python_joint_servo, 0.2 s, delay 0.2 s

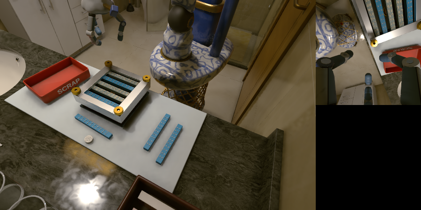R joints 1 -1 -11 108 0 72 27, 407 -70 164, 1 0 -100, 78 -62 1, 66, tips 0 -49 147, 32 18 139, -32 18 139. Torso joints 401. Camera 722 414 481, -51 -39 -77, -65 76 4
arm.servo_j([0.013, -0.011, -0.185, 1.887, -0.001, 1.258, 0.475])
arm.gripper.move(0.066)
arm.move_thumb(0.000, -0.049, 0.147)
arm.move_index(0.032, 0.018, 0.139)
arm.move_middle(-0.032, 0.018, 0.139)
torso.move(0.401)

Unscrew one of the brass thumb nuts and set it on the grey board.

arm.servo_j([-0.001, 0.016, -0.166, 1.909, 0.001, 1.203, 1.322])
arm.gripper.move(0.043)
arm.move_thumb(0.000, -0.030, 0.133)
arm.move_index(0.024, 0.014, 0.133)
arm.move_middle(-0.024, 0.014, 0.133)
